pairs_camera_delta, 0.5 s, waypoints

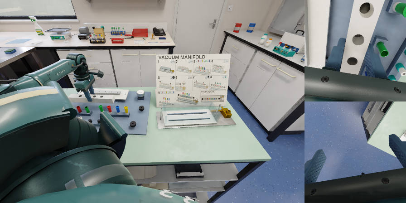R 356 9 101, 0 76 64, -68 -48 56, 110. L -339 -25 698, 0 76 65, -5 65 -76, 34. Base. Head 47 40. Camera 514, 0 -77 -64

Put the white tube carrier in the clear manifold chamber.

R: position x=+1 y=+0 z=+0 | L: position x=+153 y=-10 z=-72 rotation rx=-0.5 ry=-2.0 rz=-1.8 grip=-34 | base forward=+0 left=+0 turn_left=+0.0 | head pan=-0.1 tilt=+0.0
